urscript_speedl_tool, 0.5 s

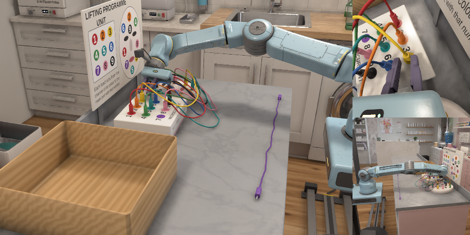R -115 464 1156, -38 57 -73, -89 0 46, 20. Base. Camera 554, 0 44 90, 100 0 0

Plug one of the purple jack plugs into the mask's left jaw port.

speedl(in_tool([0.048, -0.041, -0.154, 0.03, -0.50, -0.03]), a=5)
rq_move(185)
set_base([0.000, 0.000, 0.000])
